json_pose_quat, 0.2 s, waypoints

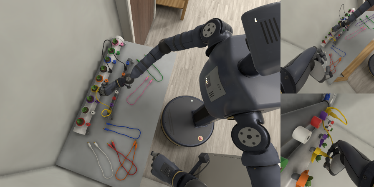R 723 -193 134, 90 -39 -18, 40 92 1, 0, tips 17 38 105, 19 56 107, 7 43 67, -10 42 58, -21 40 53. L 381 282 401, 0 0 -100, -77 64 0, 11, tips 17 -29 106, 17 -66 108, 6 -43 74, -10 -40 66, -22 -39 60. Base. Camera 429 223 1106, 2 -33 -94, -99 11 -5
{"right": {"position": [0.723, -0.193, 0.134], "rotation": [0.628, 0.159, 0.751, -0.130], "gripper": 0.000, "thumb": [0.017, 0.038, 0.105], "index": [0.019, 0.056, 0.107], "middle": [0.007, 0.043, 0.067], "ring": [-0.010, 0.042, 0.058], "little": [-0.021, 0.040, 0.053]}, "left": {"position": [0.381, 0.282, 0.401], "rotation": [0.000, -0.423, 0.906, 0.000], "gripper": 0.011, "thumb": [0.017, -0.029, 0.106], "index": [0.017, -0.066, 0.108], "middle": [0.006, -0.043, 0.074], "ring": [-0.010, -0.040, 0.066], "little": [-0.022, -0.039, 0.060]}, "base": [0.000, 0.000, 0.000]}

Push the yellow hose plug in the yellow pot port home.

{"right": {"position": [0.723, -0.193, 0.133], "rotation": [0.629, 0.158, 0.750, -0.131], "gripper": 0.007, "thumb": [0.018, 0.031, 0.107], "index": [0.018, 0.063, 0.108], "middle": [0.006, 0.044, 0.074], "ring": [-0.010, 0.041, 0.065], "little": [-0.021, 0.039, 0.059]}, "left": {"position": [0.380, 0.282, 0.401], "rotation": [-0.001, -0.426, 0.905, 0.001], "gripper": 0.010, "little": [-0.021, -0.039, 0.060]}, "base": [0.000, 0.000, -0.001]}
